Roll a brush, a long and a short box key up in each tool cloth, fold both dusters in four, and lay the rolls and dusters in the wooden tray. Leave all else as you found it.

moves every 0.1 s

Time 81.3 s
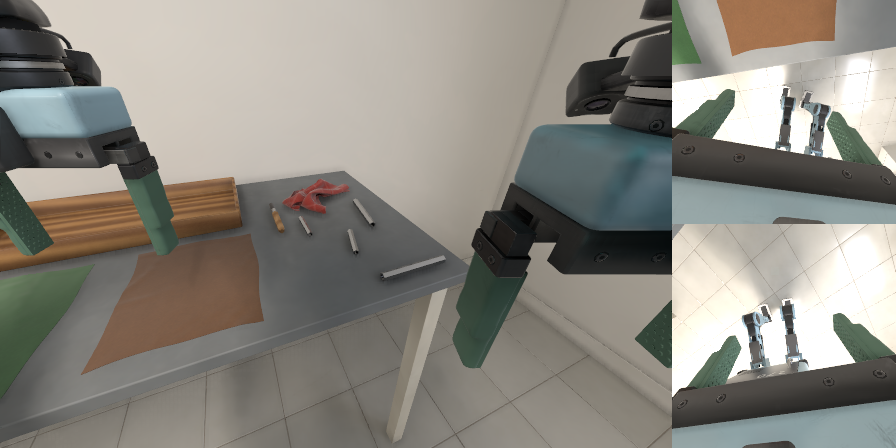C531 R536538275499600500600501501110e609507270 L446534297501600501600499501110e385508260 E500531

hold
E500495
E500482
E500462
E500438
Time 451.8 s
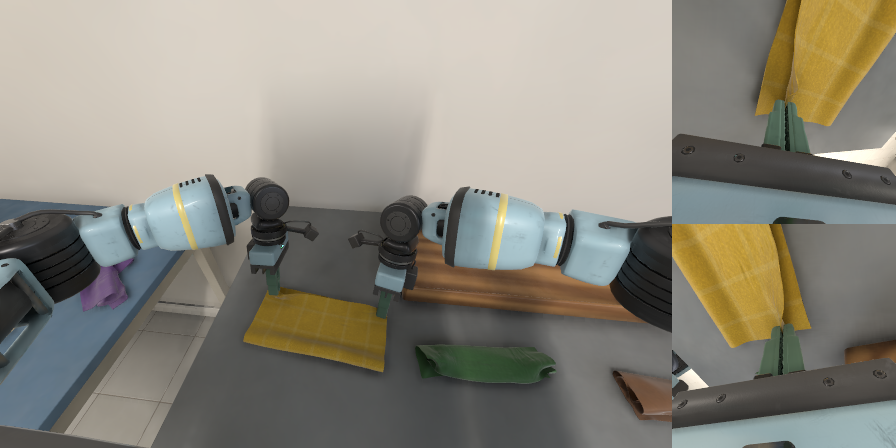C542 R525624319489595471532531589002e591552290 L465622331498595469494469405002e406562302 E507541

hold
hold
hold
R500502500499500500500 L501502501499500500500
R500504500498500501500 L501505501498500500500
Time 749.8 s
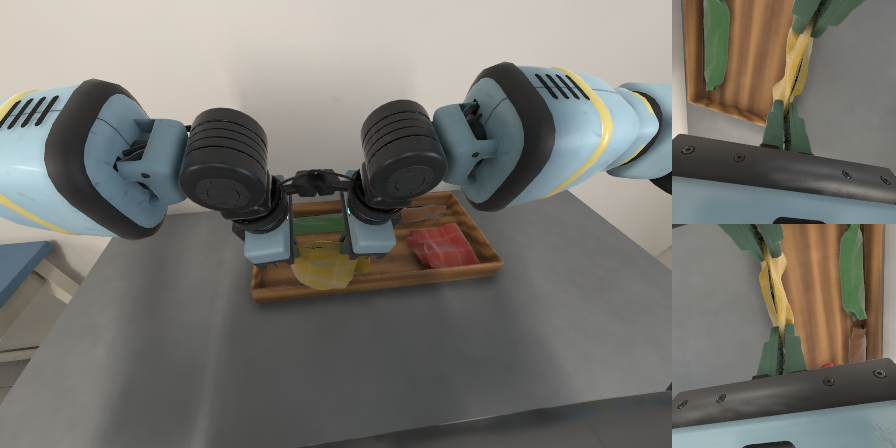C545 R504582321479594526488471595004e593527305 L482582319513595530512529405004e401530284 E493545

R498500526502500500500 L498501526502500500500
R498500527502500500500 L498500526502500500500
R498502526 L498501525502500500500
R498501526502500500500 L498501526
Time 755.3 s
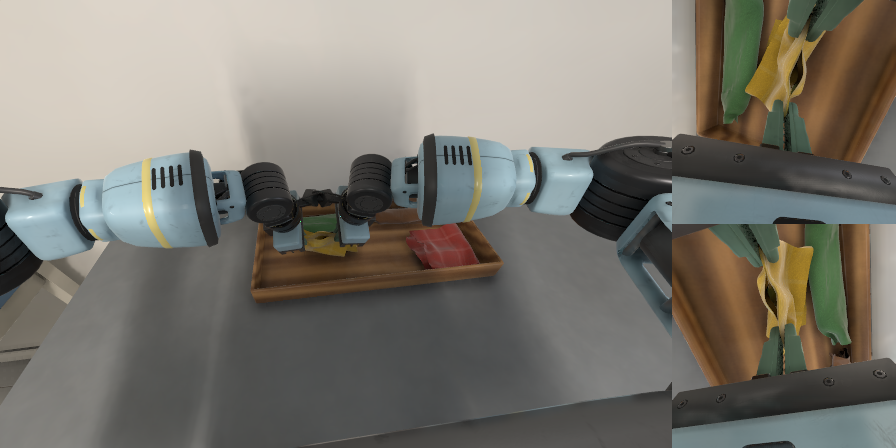C545 R502609350478591534488463592004e586544309 L480609347512591539513537408004e408547289 E493545

R501505491 L501505491
R501505491 L501506492501500500500
R501506492 L501506491e498499499
R501507492501500500500 L501506491
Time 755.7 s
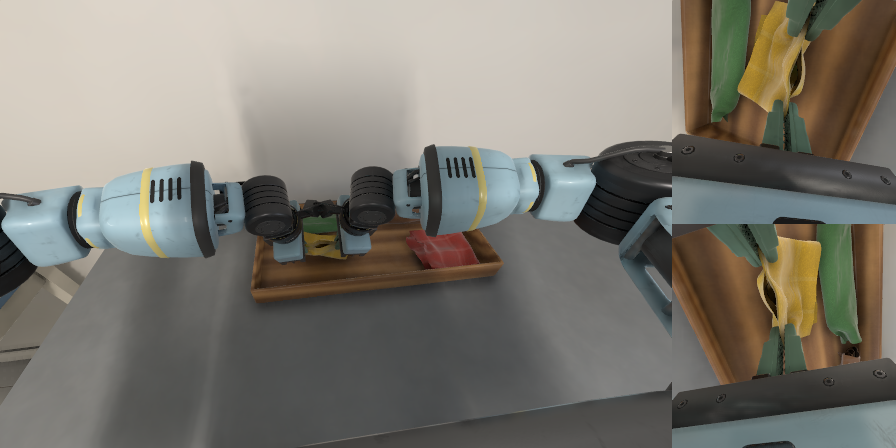C545 R502612346478591535488462592004e588545309 L480611343512591540512538408004e406547288 E493545

R501506491 L501506492
R501506491e502500500 L501507492501500500500
R501505493e502499500 L501505493
R501503496 L500503495
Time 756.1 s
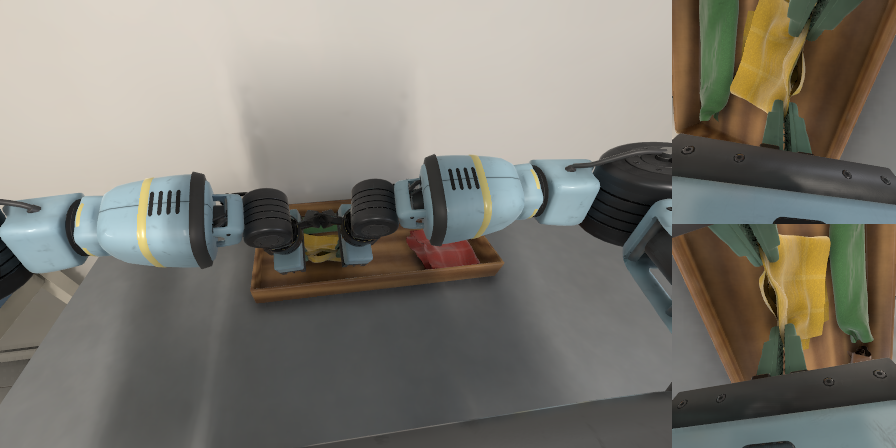C545 R503614342478591536488461591004e589545308 L481613340512591540513539409004e406548288 E493545

R500501498 L500501498
hold
hold
hold
R500502500502500501500 L500501500501500501500
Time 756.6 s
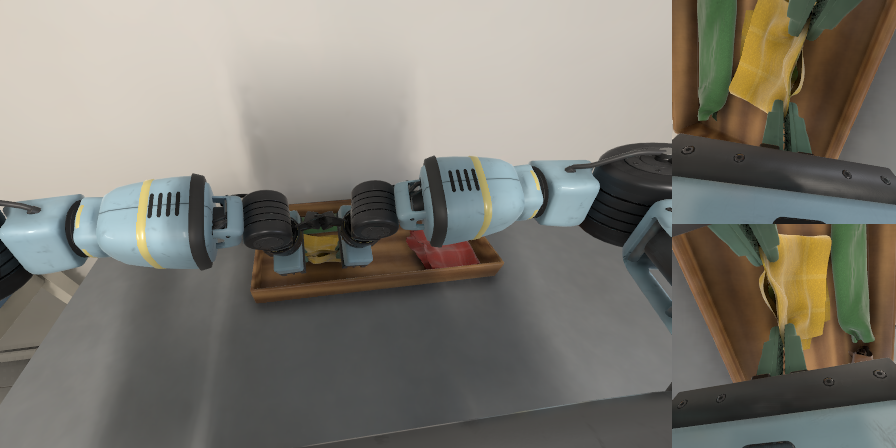C545 R503614342478591536488461591004e589545308 L481614339512591540512539409004e405548288 E493545

R500504500503500501500 L500503500503500501500
R500506500504500501500 L500505499504500500500
R500506501505500501500 L500506499505500500500
R499507500506500500500 L499507499506501501500
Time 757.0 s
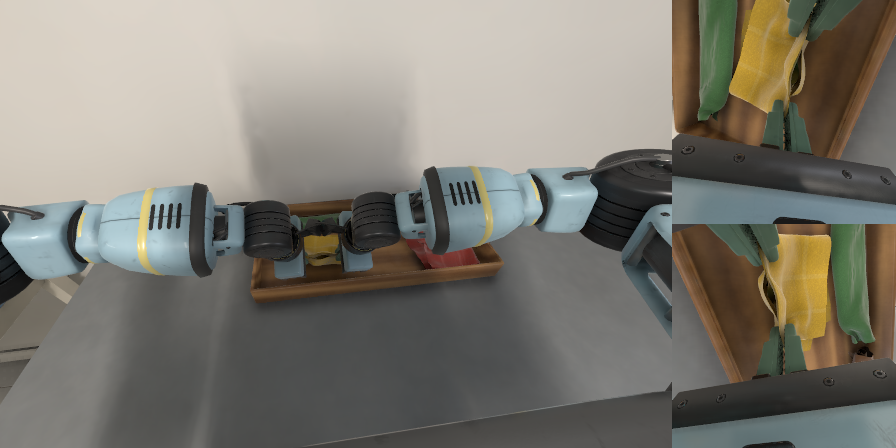C545 R503616342477588541489456589004e589547308 L481616339511588545512544411004e405550288 E493545

R499507500506499500500 L499507499506501501500
R499507500506499501500 L500507498506500501500
R500507500506500501500 L500506498506500501500
R500505500505500501500 L500505499504500500500
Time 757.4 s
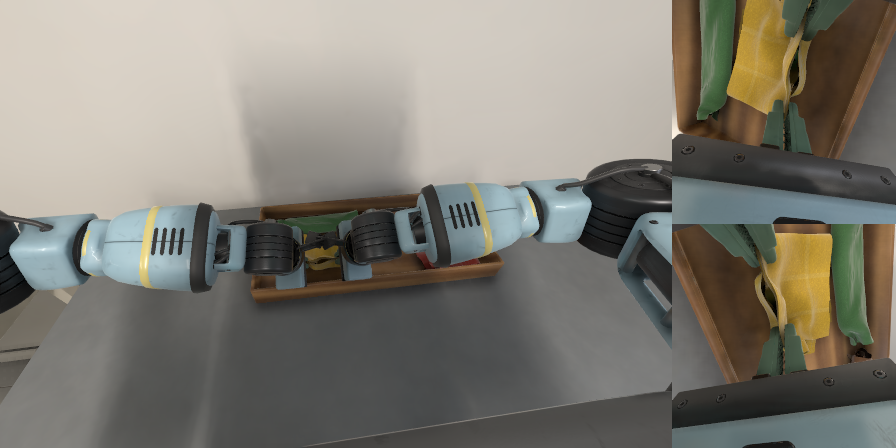C545 R502619342476584549488448585004e589551308 L481619339510584553511552415004e405553287 E493545

R499503500503500501500 L499503500503500500500
R500502500 L499502500
R500501500501500500500
hold
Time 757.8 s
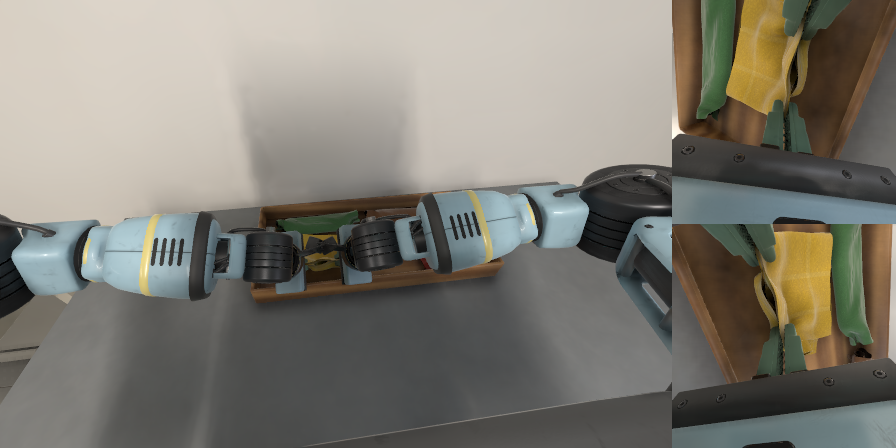C545 R502620342475582551489445583004e590552308 L480620339510583555511555417004e404554287 E493545

hold
hold
R500500500500500500518 L500500500500500500518
hold
hold
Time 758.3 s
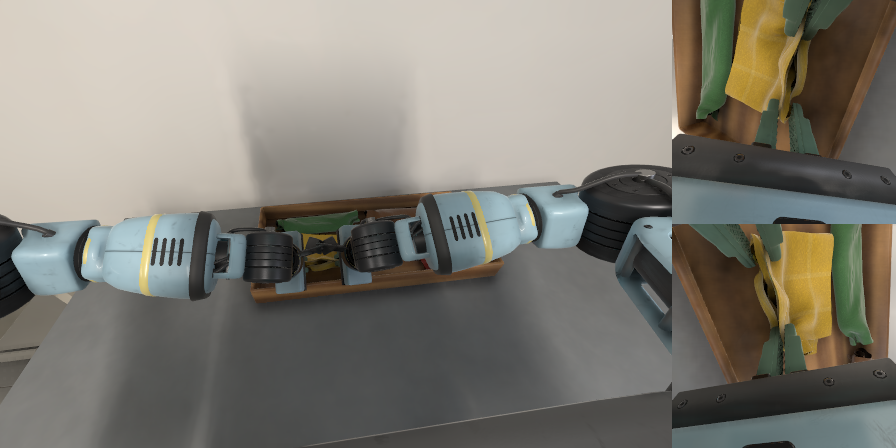C545 R502620342475582551489445583004e590552308 L480620339510583555511554417021e404554287 E493545

hold
hold
hold
hold
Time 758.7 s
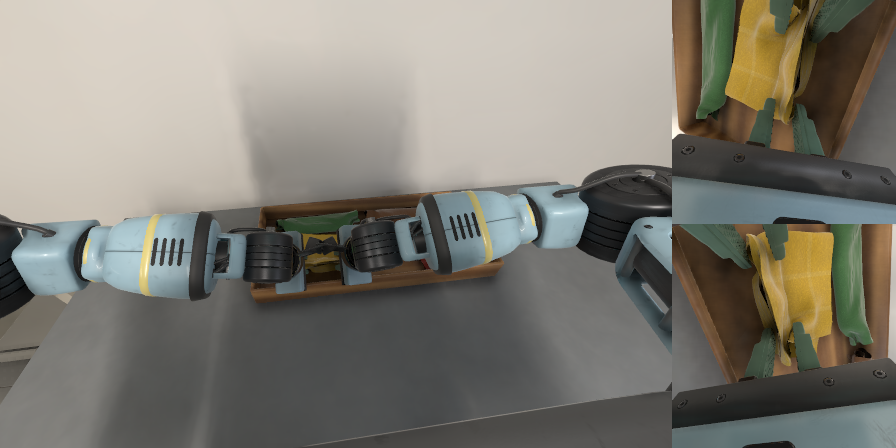C545 R502620342475582551489445583022e590552308 L480620339510583555511554417022e404554287 E493545

hold
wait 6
R500497498 L500497498
R501494496 L500493495
R502489493 L500489493e498491500
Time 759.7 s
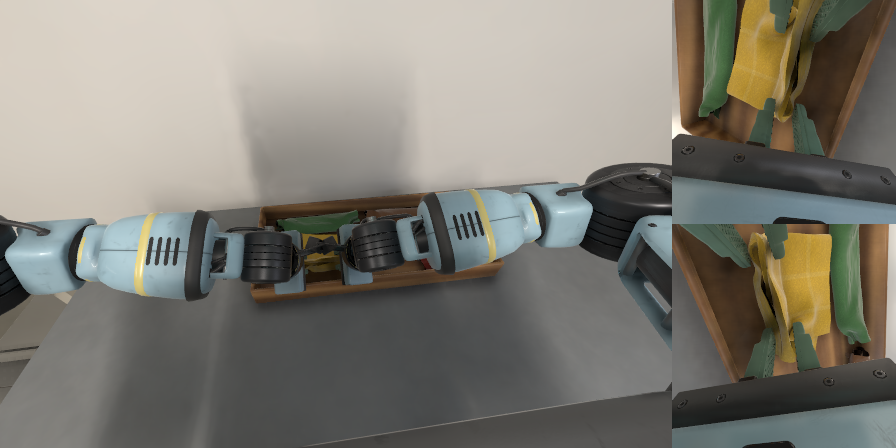C545 R503618341475582551489445583022e590551307 L480618337510583555511554417022e404553287 E493545

R503487491499501499500 L500488491e498490500
R502487492498501499500 L500487492499500500500
R502488495496500499500e501487500 L499488494496500499500
R502490497493500499500 L499489497493500499500
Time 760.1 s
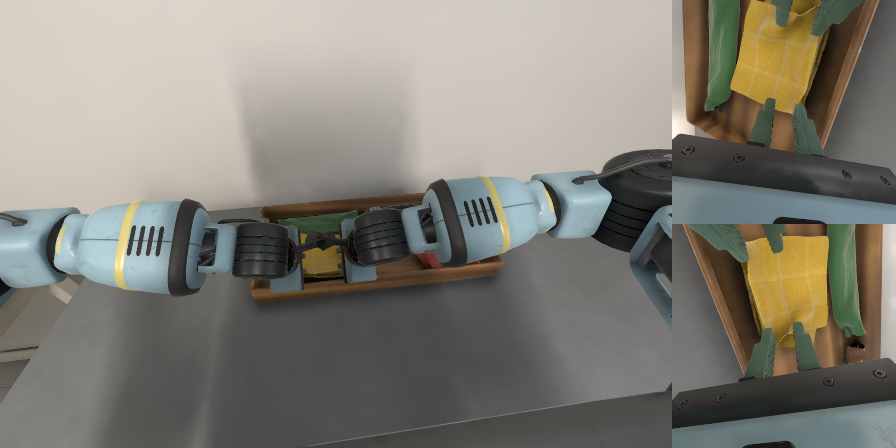C545 R504613338476585548489449585022e591547307 L480612334511585552511551415022e402549286 E493545

R501492498490500499500 L498492498490499499500
R501494499488500498500 L498493499488500499500
R501493501488500498500 L498492500488500499500
R501494500490500499500 L499493500490500499500
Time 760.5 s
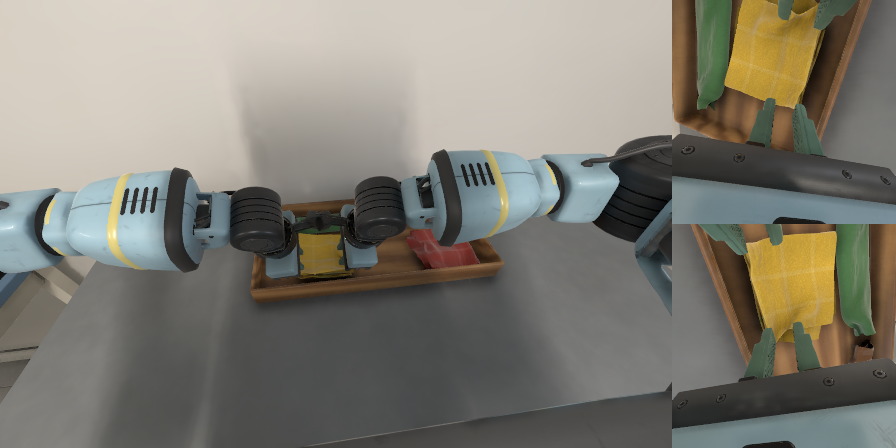C545 R504610337479592532488465593022e591543308 L480609333512592537512536407022e402545286 E493545

R501496500493500500500 L500496500493500499500
R501498500 L500498500496500499500
R500499500499500500500
hold
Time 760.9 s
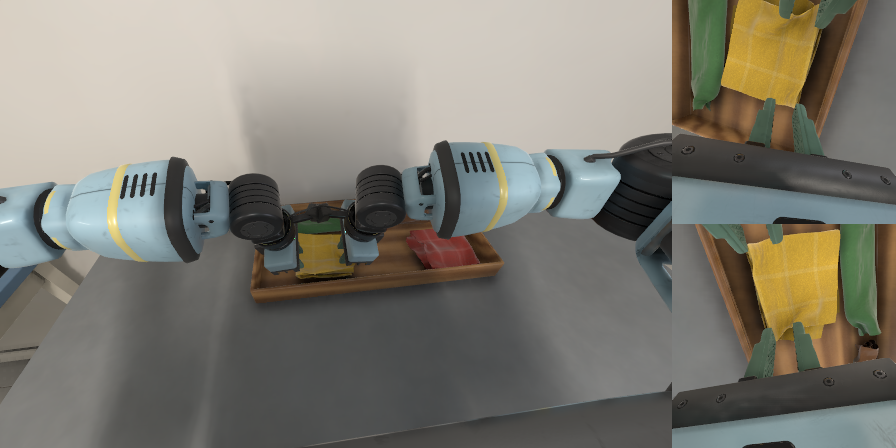C545 R504609337479594528488469594022e591542308 L479608334513594532513531406022e402545286 E493545

hold
R503501505498500498496 L496497496499500501540
R507503511495500496500 L491492492498500502540
R510505517493501494496 L486486489496499502540
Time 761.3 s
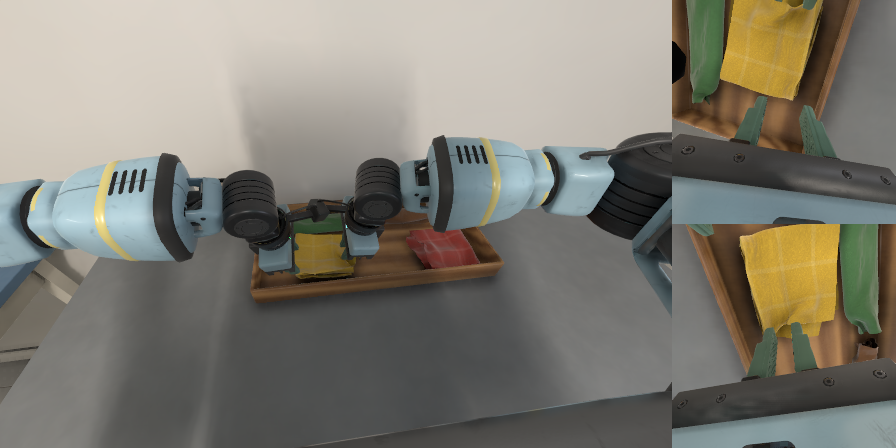C545 R506610340483596523487474596015e590542308 L477605331512595530512529405047e401543286 E493545

R512507521491501492500 L482483486495499503540
R513507523490501492496 L480482484495499503500e487485491
R512508521491502492500 L481483483495499503500e485486490
R509508515493501494497 L480485481495499503500e484488489
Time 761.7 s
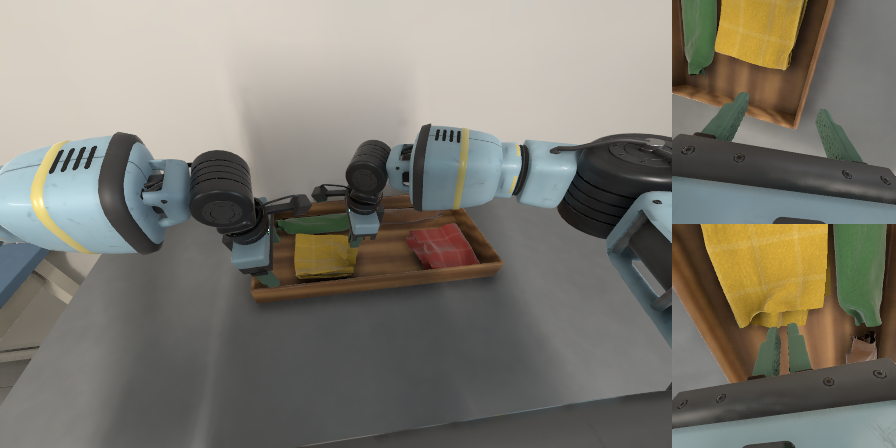C545 R512613350495599510487490599006e583543310 L469598324508597523513522403080e395538282 E493545

R506509509495500497500 L478488479496500503500e482491487
R503506506498500498497 L478489477497500502500e481492485
R502508504498500498500 L477491476498499502500
R501509503 L476492476498499503500
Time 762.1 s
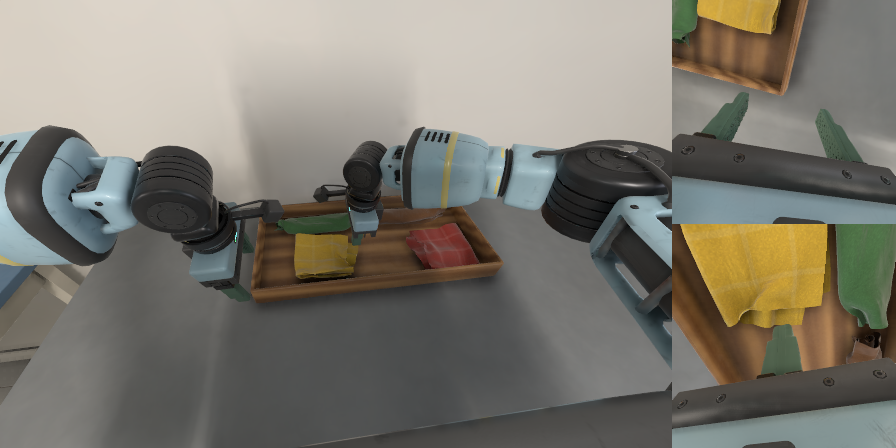C545 R513617352498600505486495599000e579546311 L459594313504598520513519403080e387535275 E493545

R501508503499500499500 L477491477498500503500
R502509503498501499500 L478492476497500502500
R502509503498501499500 L477492476497499502500
R500509502498500499500 L477491476498499503500
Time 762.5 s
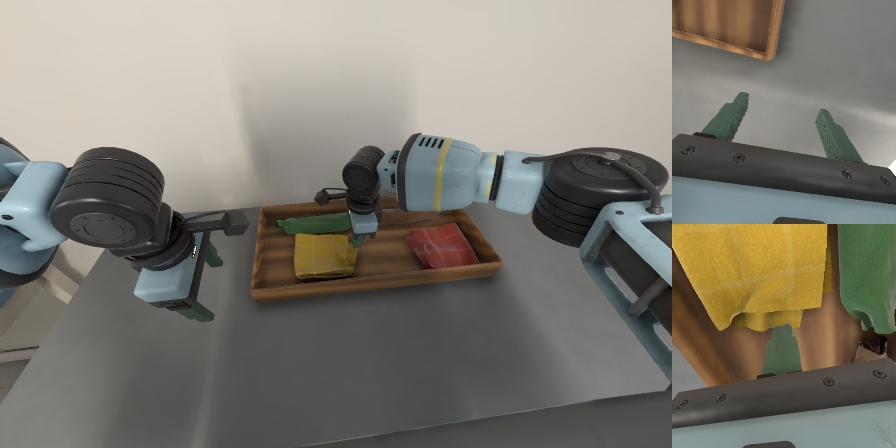C545 R514621353499600502487498599000e577548311 L449590303501599516513516402080e378533267 E493545

R500509502498500499500 L478491477498500503500
R501507502499500499500 L482493481498500502500
R501504502499500499500 L487496487
L494498493499500501500e495496493
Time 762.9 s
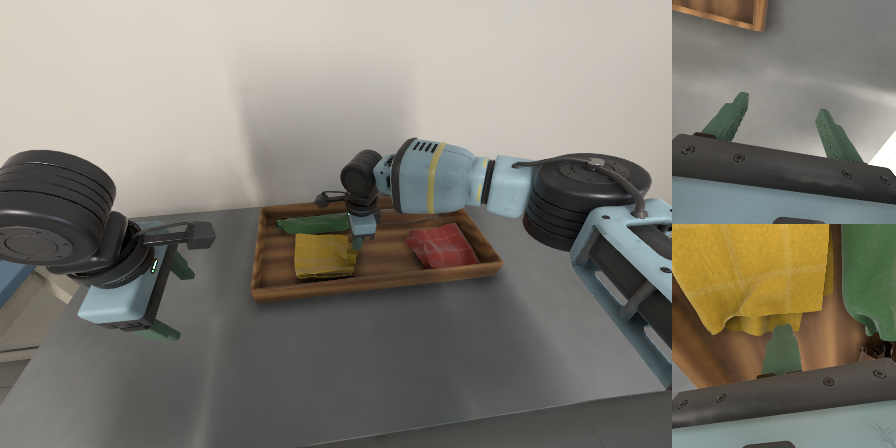C545 R514623354501600500487500599000e575550311 L442587295498599514513515402080e372532259 E493545

R500501500
hold
L500500501
R500501500
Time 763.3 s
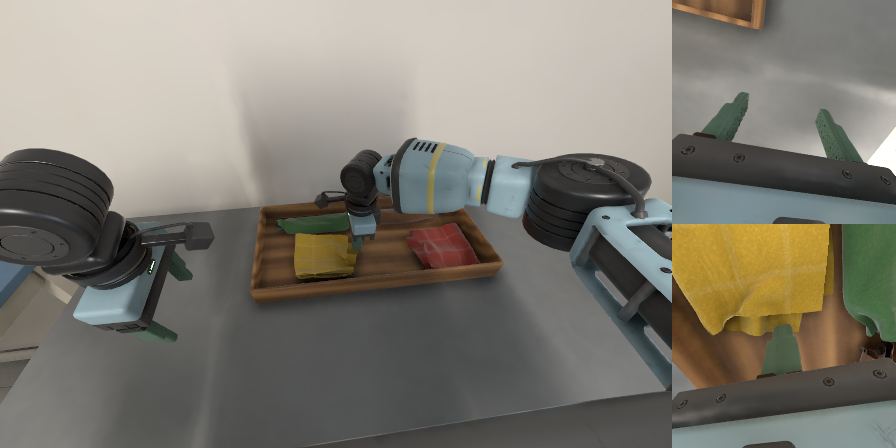C545 R514623354501600500487500599000e575550311 L442587295498599514512514402080e372531258 E493545

R499503501e499498499
R499505501500500501500
R499503501
R500502500
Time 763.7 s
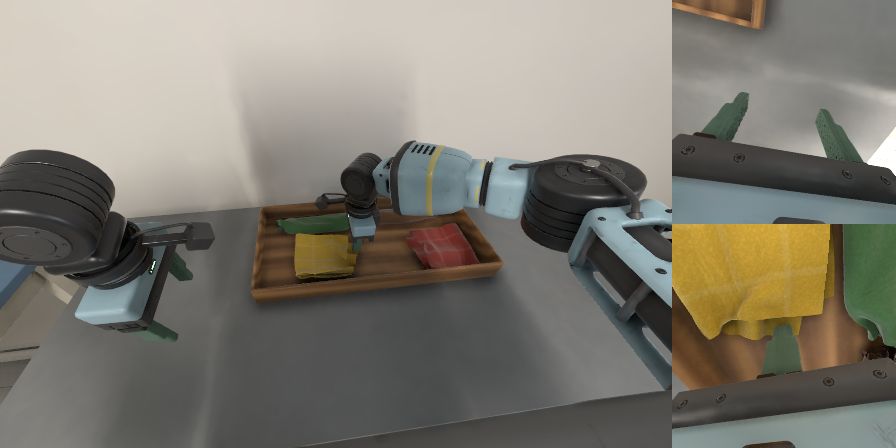C545 R513625354500600500487500599000e575551311 L442587295498599514513514402080e372531258 E493545

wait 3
R500501500
R500502500
R500502500
R500501500
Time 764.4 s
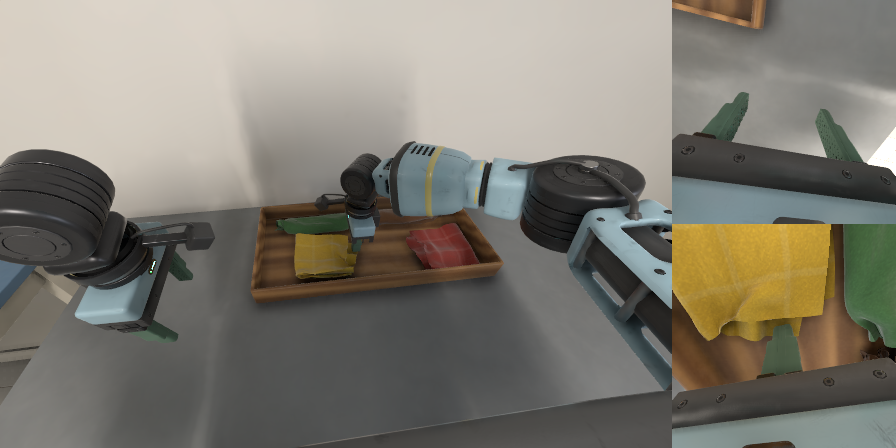C545 R513625354500600500487500599000e574551311 L442587295498599514513514402080e372531258 E493545

R500501500
R500501500
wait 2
R500501500
hold
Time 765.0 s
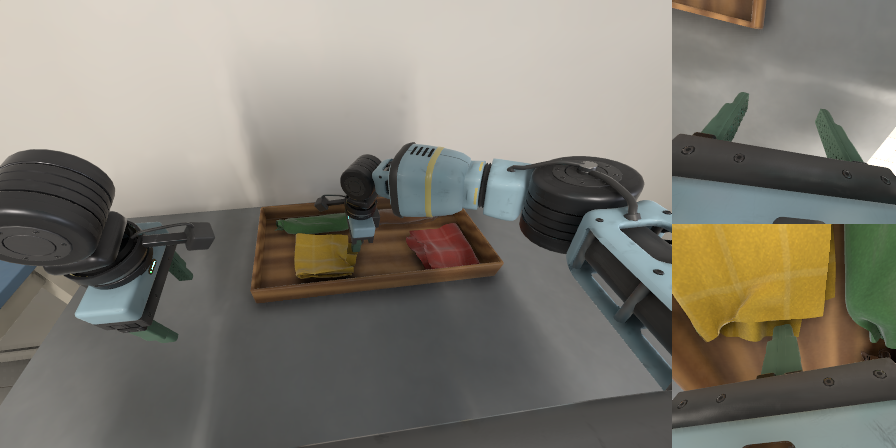C545 R513626354500600500487500599000e574551311 L442587295498599514513514402080e372531259 E493545

R500501500
R500502500
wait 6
R500501501
R499501503
R498501504
R498501505
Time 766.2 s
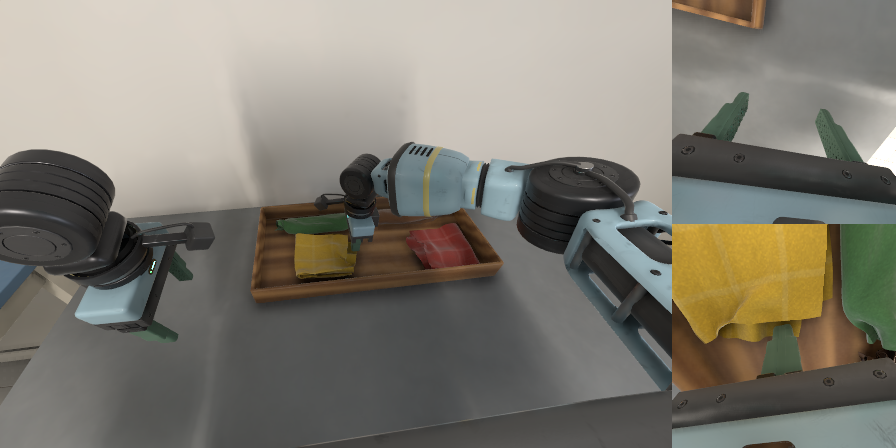C545 R513626355500600500487500599000e573552311 L442587295498599514513514402080e372531259 E493545

R497502505
R497501505
R498501504
R498502505
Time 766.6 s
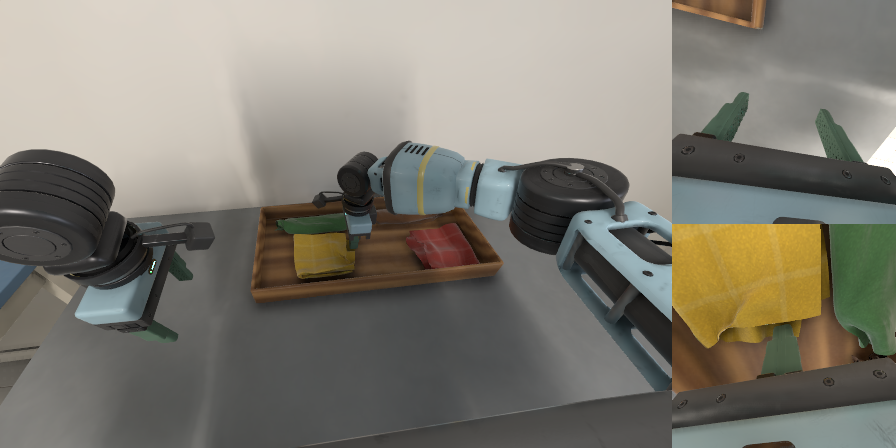C545 R512626357500600500487500599000e571552311 L442587295498599514513514402080e372531259 E493545

R498502505
R498501504
R498501504
R497502505
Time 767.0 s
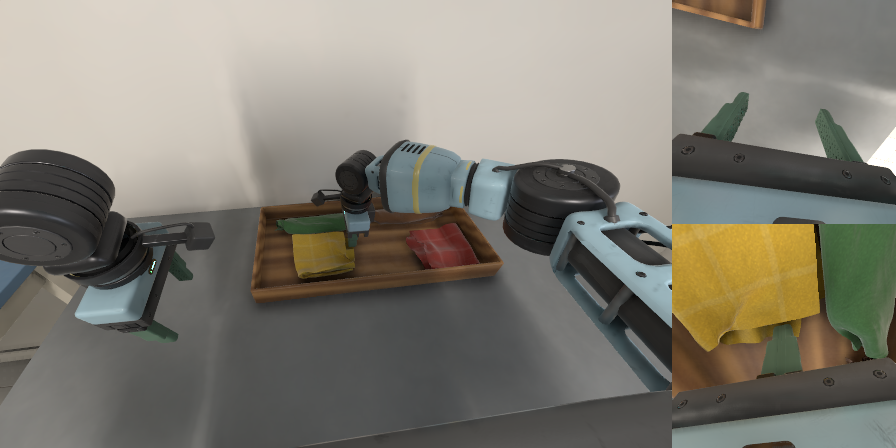C545 R511626359500600500487500599000e569553311 L442587295498599514513514402080e372531259 E493545

R498502504
hold
hold
hold
L504502507500499499496
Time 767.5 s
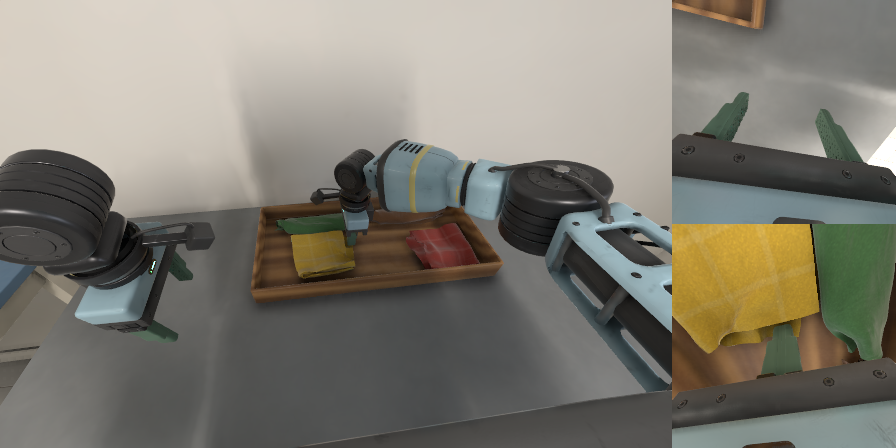C545 R511626360500600500487500599000e568553311 L442587295498599514512514402080e372531259 E493545

L509505514
L515508522499499498500
L519509527498499498496
L520510529498498498500
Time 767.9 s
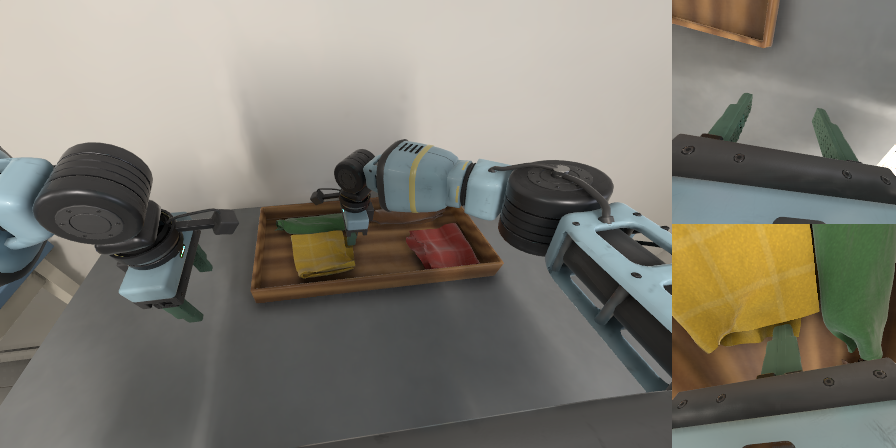C545 R511626360500600500487500599000e568553311 L448590304500599512515512402072e378533266 E493545

L521510530499498498500
L521511530499499497500
L520510530499499497500e521504519
L520510530499498498500
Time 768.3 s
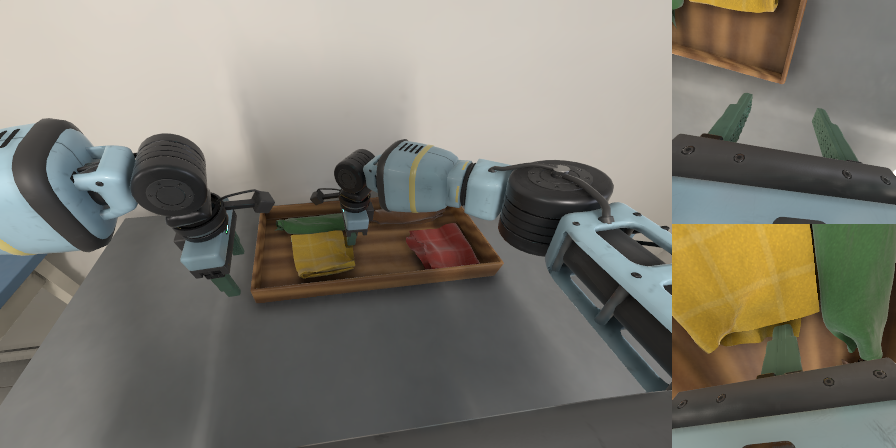C545 R511626360500600500487500599000e568553311 L456595317504599510517509402072e387535276 E493545

L520510530499498498500
L521511529499498497500
L520510530500499497500
L520511529499499498500
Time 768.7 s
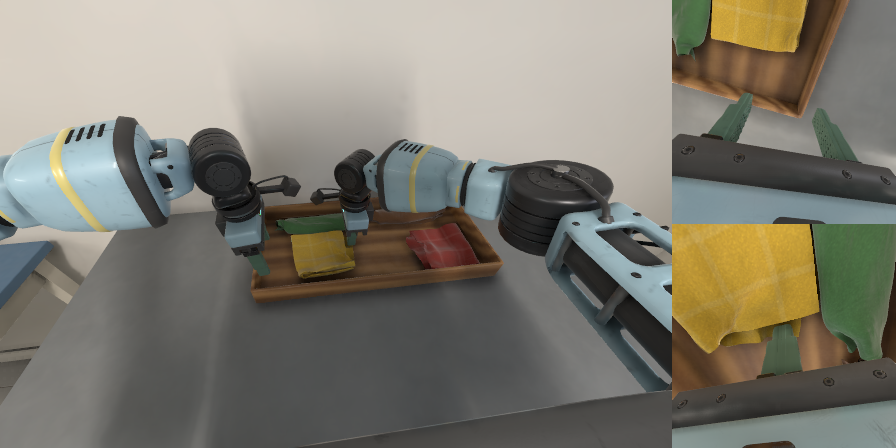C545 R511626360500600500487500599000e568553311 L465599330507599508520507402072e398539284 E493545

L520512529499498498500
L519517527499498497500
L517521525499497498500e525512511
L515526522498497498500e526513510
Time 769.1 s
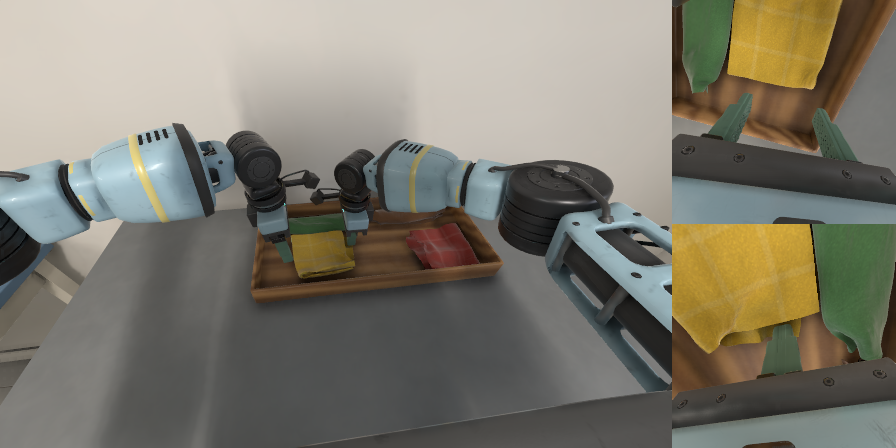C545 R511626360500600500487500599000e568553311 L473606342510599506524503403072e410544290 E493545

L513526520498497498500
L510522516498498499500
L507516511499499499500
L504508506
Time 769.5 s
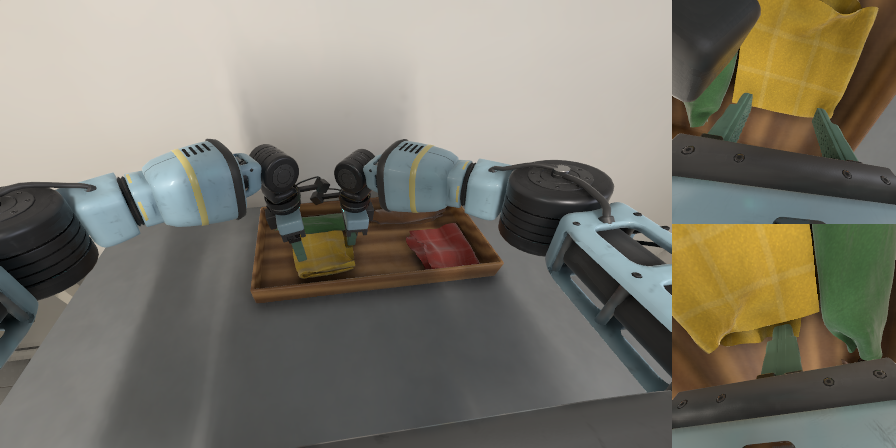C545 R511626360500600500487500599000e568553311 L478616349512599503526500404072e419550293 E493545

hold
hold
hold
L499503500
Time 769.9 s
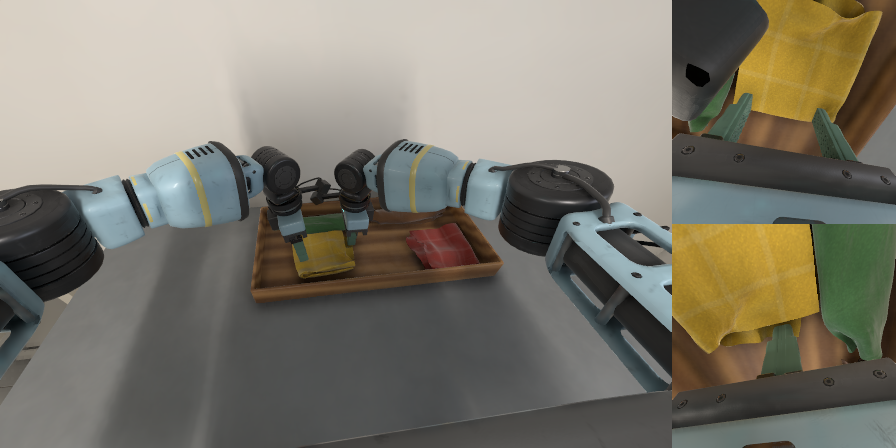C545 R511626360500600500487500599000e568553311 L478616350512599503527500404072e420551293 E493545

L498507500
L497511500
L496513500500501500500
L497512500
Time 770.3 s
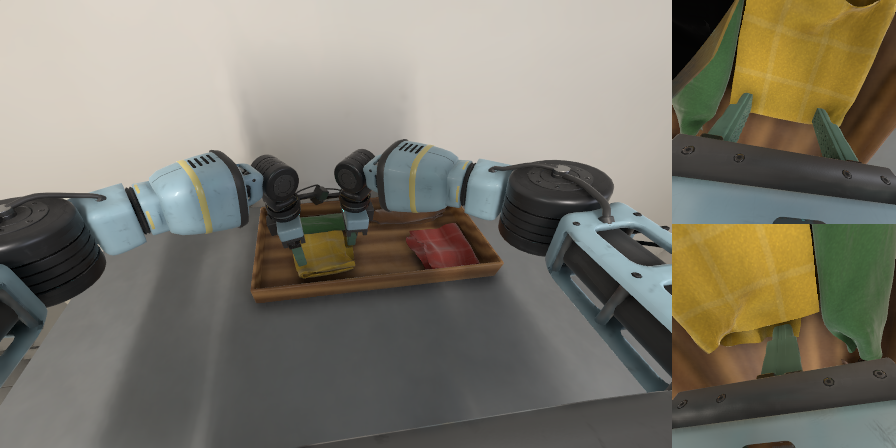C545 R511626360500600500487500599000e568553311 L477621350512599503526500403072e419553293 E493545

L498509500
hold
hold
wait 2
L500501500
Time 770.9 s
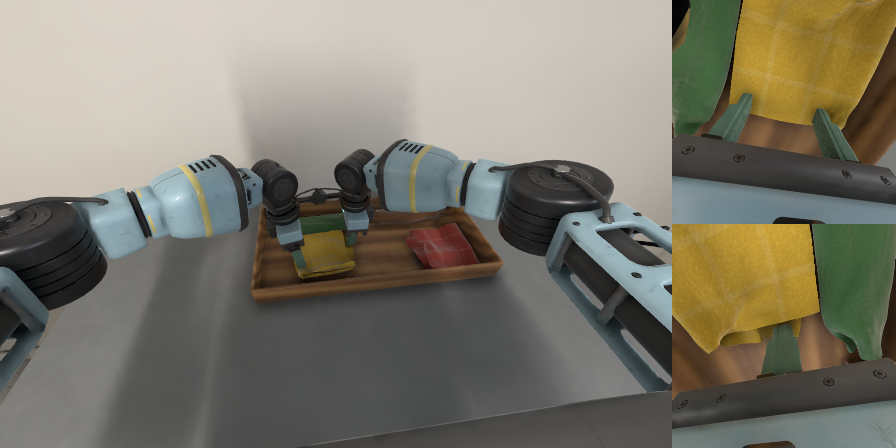C545 R511626360500600500487500599000e568553311 L476623350512599503526500403072e419554292 E493545

L500502500
L500503500
L501503500
L501503500
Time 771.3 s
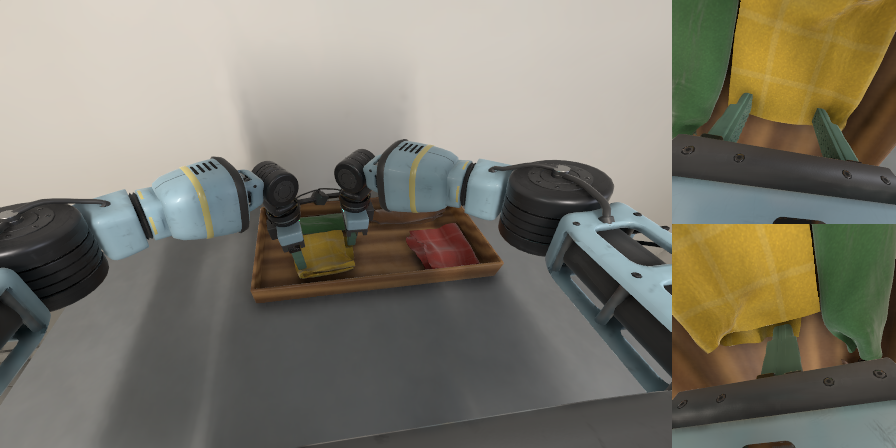C545 R511626360500600500487500599000e568553311 L477624349512599503526500403072e419555292 E493545

L500503501
L500503501
L500503500
L500503500
hold
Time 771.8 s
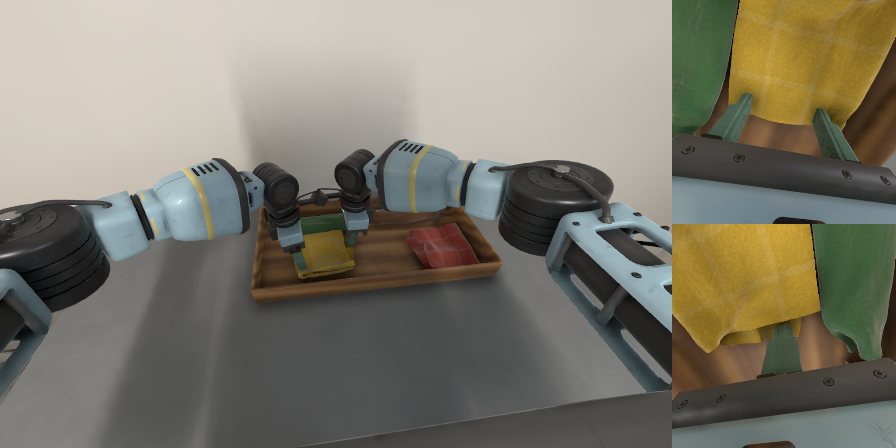C545 R511626360500600500487500599000e568553312 L477624350512599504526500403072e419556292 E493545

hold
R499502501 L500503500
R498501502
R497502503
R497502504
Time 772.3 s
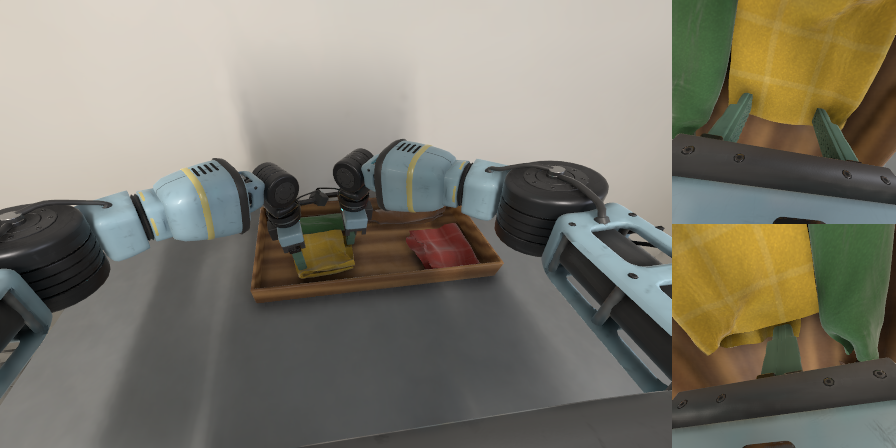C545 R510626361500600500487500599000e567553312 L477624350512599504526500403072e419555292 E493545

R497502504
R497501504
R497502503
R497502503
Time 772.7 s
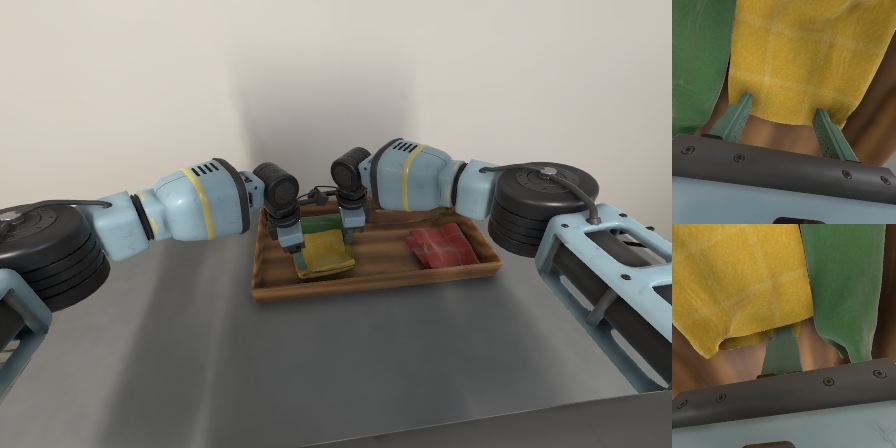C545 R509626362500600500487500599000e564554312 L477624350512599504526500403072e419555292 E493545

R497501503
hold
hold
hold
R499502501
